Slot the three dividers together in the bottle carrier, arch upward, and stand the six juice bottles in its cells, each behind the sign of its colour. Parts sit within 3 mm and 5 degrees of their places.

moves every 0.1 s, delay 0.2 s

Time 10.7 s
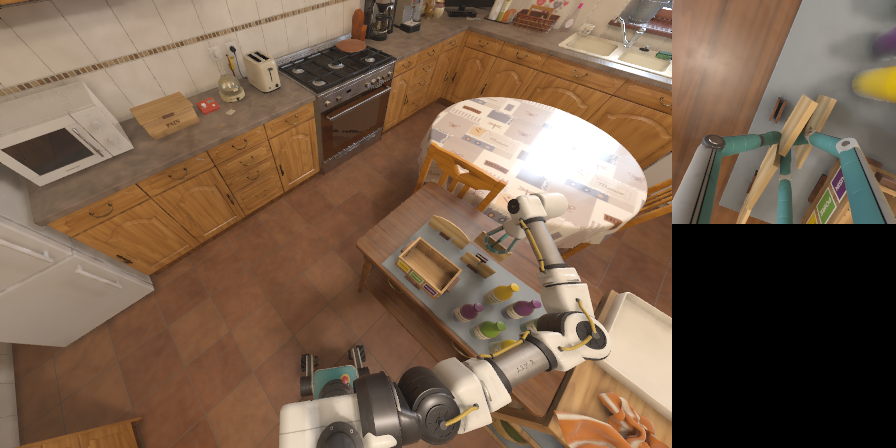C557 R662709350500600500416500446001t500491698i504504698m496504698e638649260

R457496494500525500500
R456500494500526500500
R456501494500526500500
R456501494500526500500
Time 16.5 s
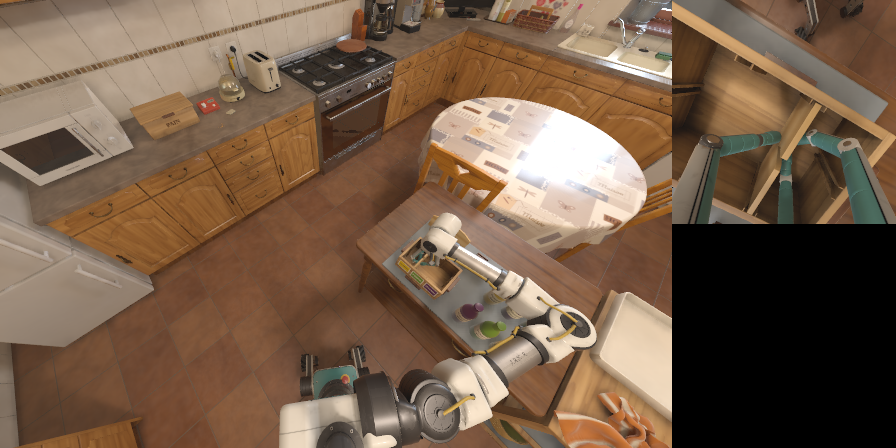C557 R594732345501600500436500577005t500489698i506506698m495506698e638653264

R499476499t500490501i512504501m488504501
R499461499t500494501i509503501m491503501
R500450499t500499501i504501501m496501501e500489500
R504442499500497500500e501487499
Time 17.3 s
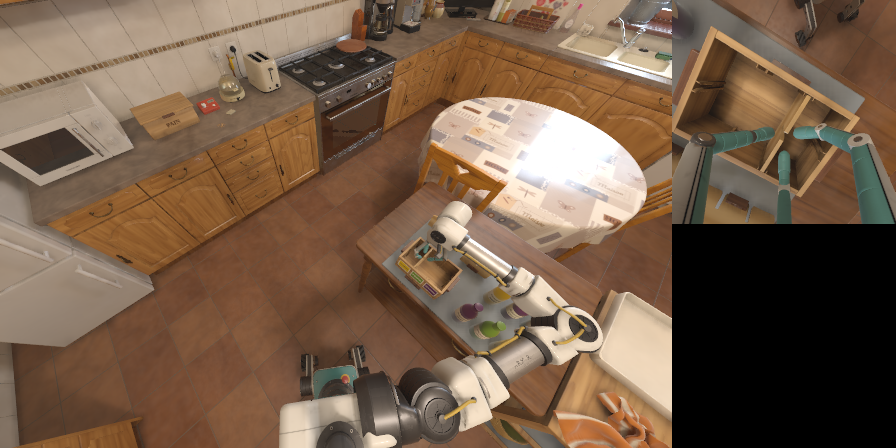C557 R595714345501600501434500575029t500479699i518511699m482511699e638650264

R533499496499475500500
R534502496500474499500
R534503496500474499500
R534504496500474499500
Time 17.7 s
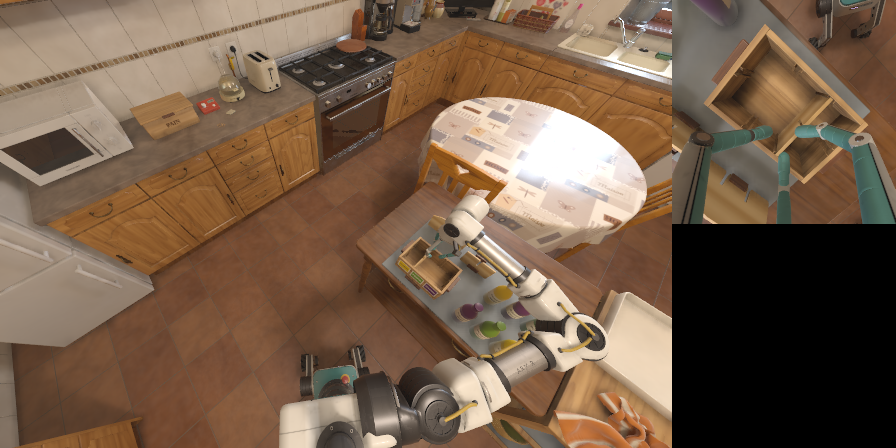C557 R603709344501600500419500559033t500476700i520511700m480511700e639650260

R534504496500475500500
R534504496500475500500
R534503496500475500500
R534503495500474499500
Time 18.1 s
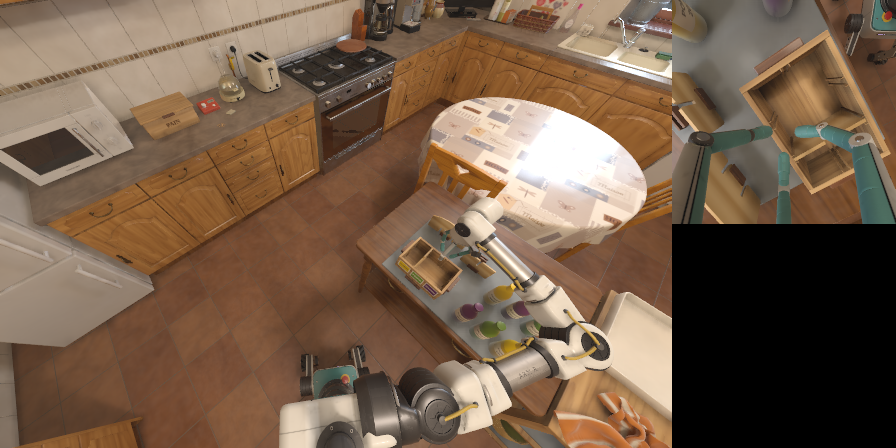C557 R614710343501600500406501535033t500476700i520511700m480511700e640652256

R534503496500474499500
R534503495500474499500
R534503496500474500500
R534503496500474500500
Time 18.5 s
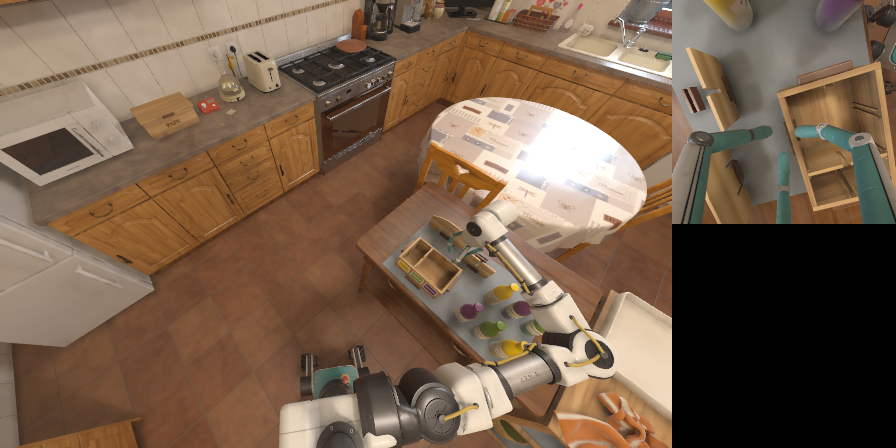C557 R624712342501600500400501508033t500476700i520511700m480511700e641654252

R534504496500474500500
R534504496500474499500
R534504495500474499500
R534503496500474499500
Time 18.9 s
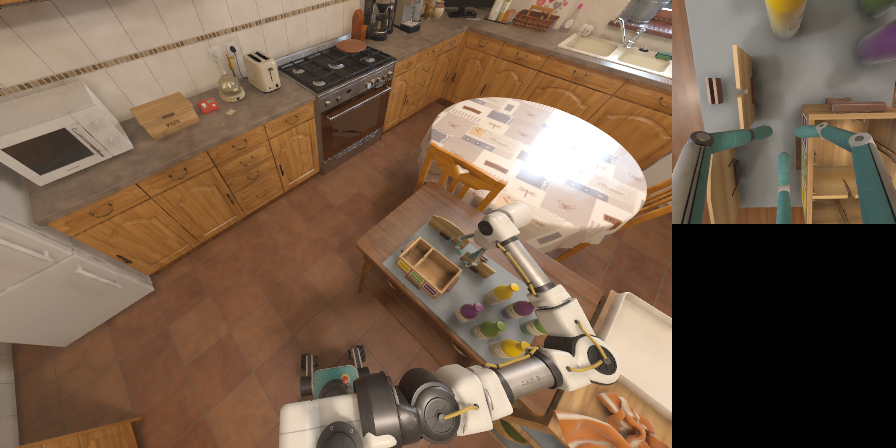C557 R635713341500600500402500481033t500476700i520511700m480511700e642655249

R533503496500475500500
R531502496500476500500
R528502496500479500500
R522501497500483499500
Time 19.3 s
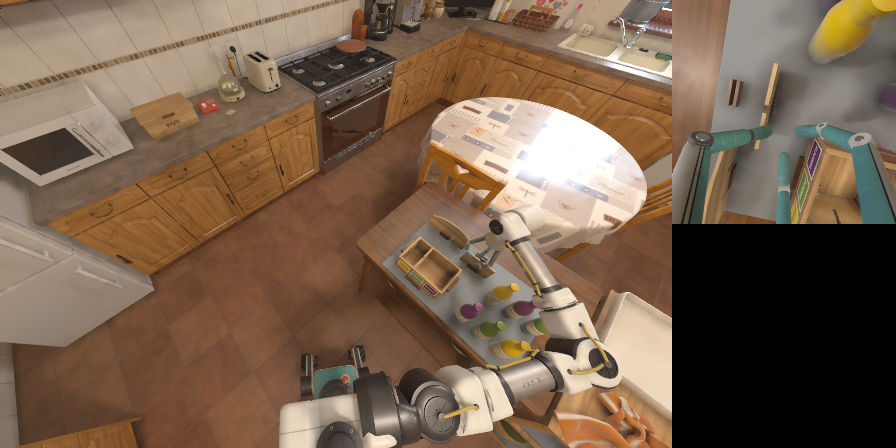C557 R646715340500600500411500455033t500476700i520511700m480511700e642655248

R516501497500487499500
R509500498
hold
hold
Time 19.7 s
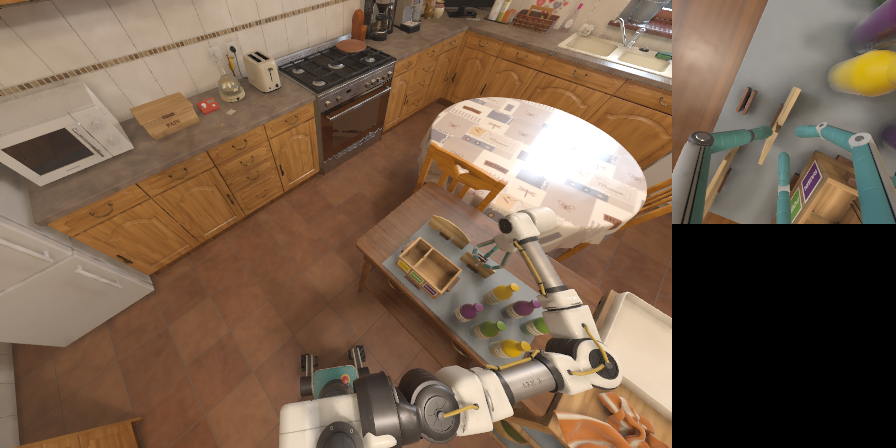C557 R653716339500600500420500440033t500476700i520511700m480511700e642655247

hold
hold
R499503500
R500509501500500501500
R500519501
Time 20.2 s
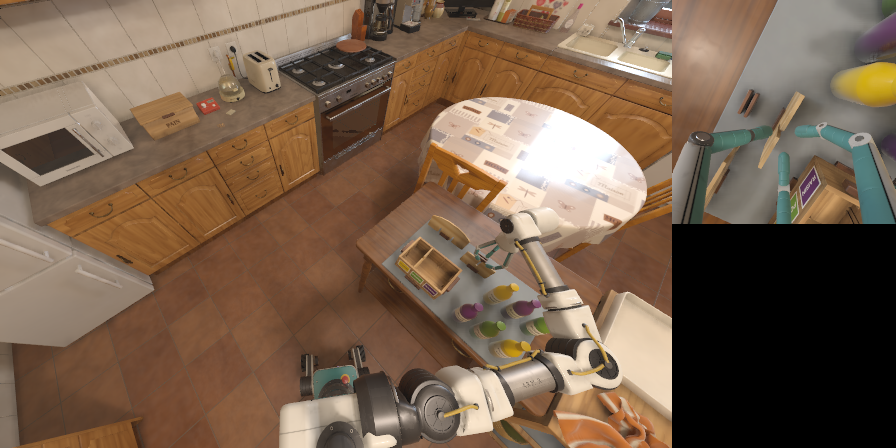C557 R655716339501600500424501436033t500476700i520511700m480511700e642655247

R499528500
R499534499
R499536499
R499531499
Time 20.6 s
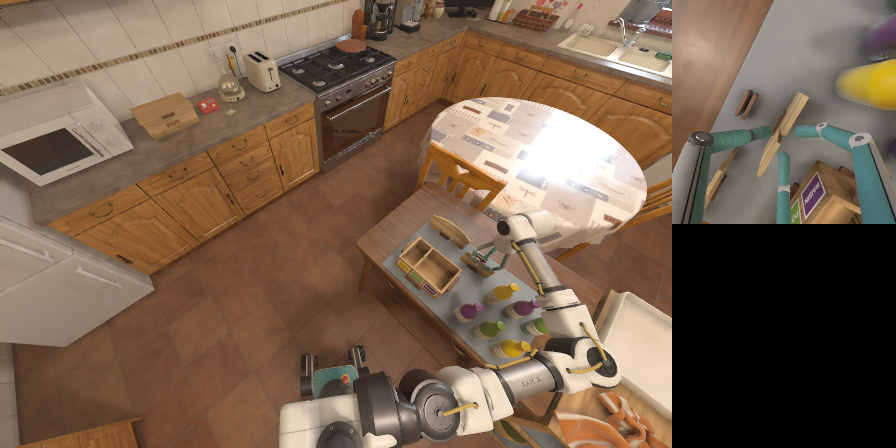C557 R655722339500600500424500436033t500476700i520511700m480511700e642656248

R499523499t500504500i497498500m503498500
R499514499t500509500i492495500m508496500
Rt500513500i489494500m511494500
Rt500505498i494497498m506497498
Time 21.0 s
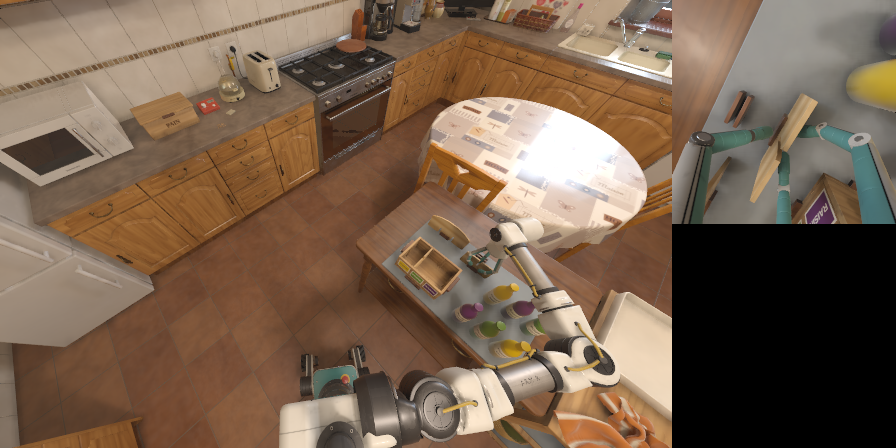C557 R655732339500600500424500436030t500479700i518510700m482511700e642657247

Rt500513495i483491493m517490493
Rt500501500i499499500m501499500
Rt500510498i490494497m509494497
Rt500520493i482487491m518487491
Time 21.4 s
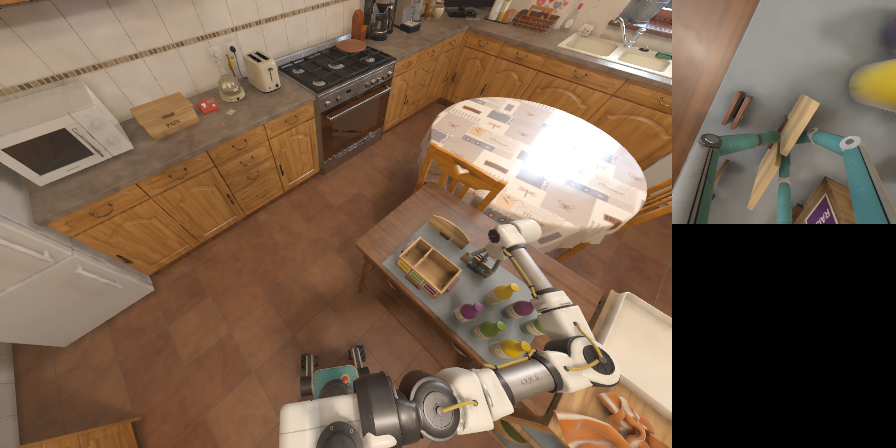C557 R655733339500600500424500436003t500489698i505504697m495504697e642657247

Rt500526488i473482484m528482484
Rt500521491i479485489m521485489
R499493498t500518492i482486490m518486490
R499485498t500517493i483486491m517486491
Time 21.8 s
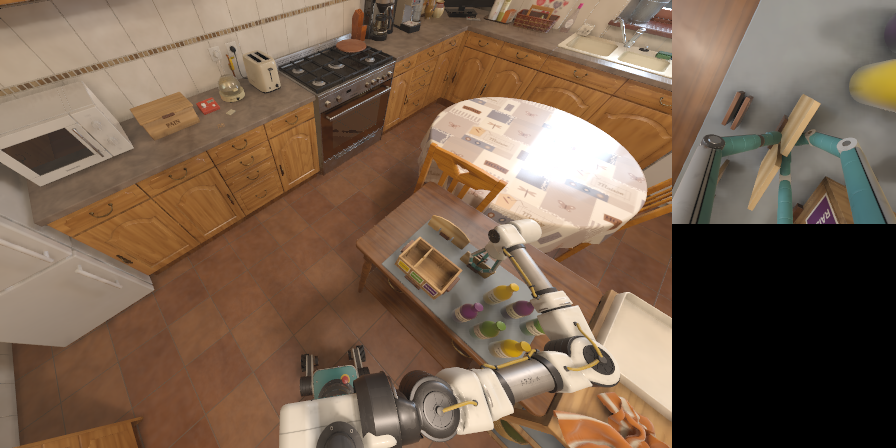C557 R655733339500600500424500436001t500491698i504504697m496504697e642657247

R497472498500501500500i484486491
R495461498500503500500
R487460497500510500500
R480464496500517500500t500522491i480483488m521484488
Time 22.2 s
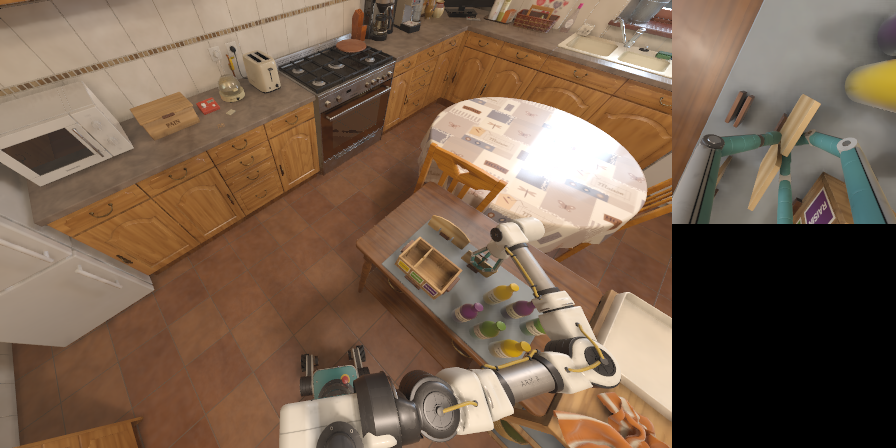C557 R655729339500600500423500436001t500491698i504504697m496504697e642657247

R474472495500522500500t500526489i475480485m525481485
R471477494500525500500t500526488i474480484m526480484
R470481494500526500500
R469481494500526500500i474479484
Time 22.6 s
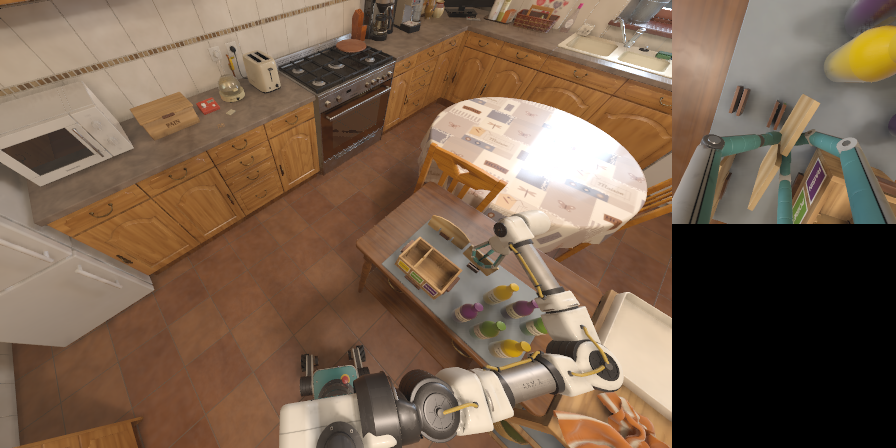C557 R650719339500600500415500447001t500491698i504504697m496504697e642656246

R469482494500526500500
R469482494499526500500
R469483494500527500500
R469484494500527501500i475479484m525479484
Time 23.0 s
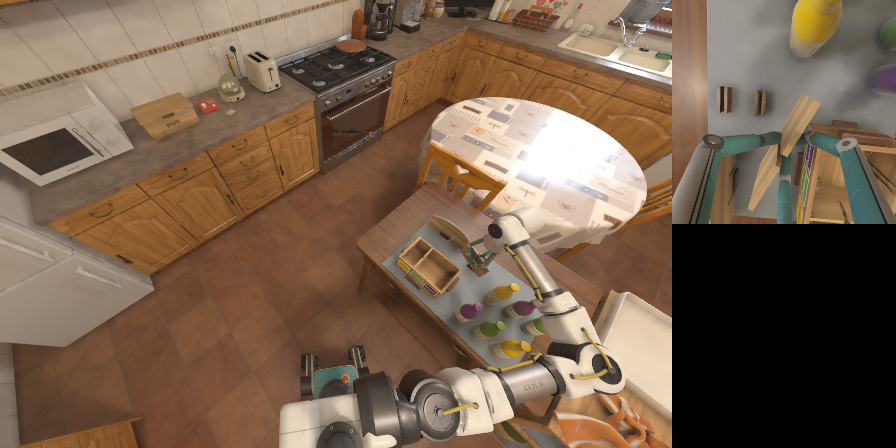C557 R640713337500600501403500475000t500491698i504504697m496504697e642656245

R470488494500527501500
R470491494500526501500
R470495494499526500500
R469497494499526500500
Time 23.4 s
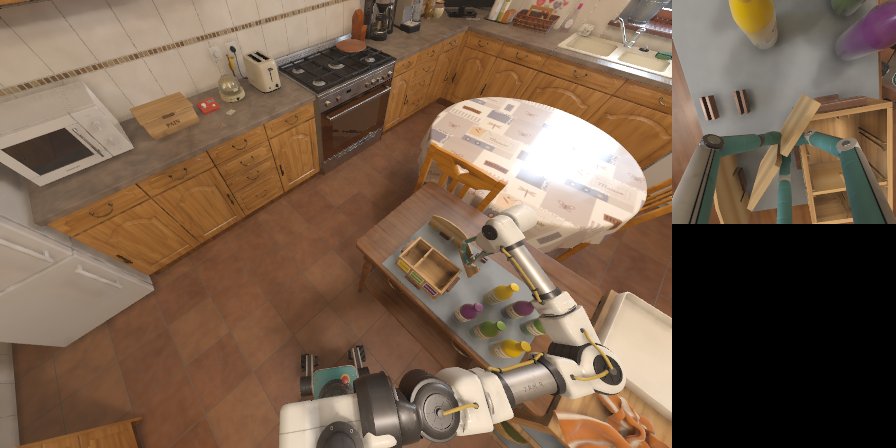C557 R631709336500600501400500503000t500491698i504504697m496504697e642655246

R469498495500527500500
R470498494500527501500i476478484m525478484
R470498494500527501500
R470498494500526501500
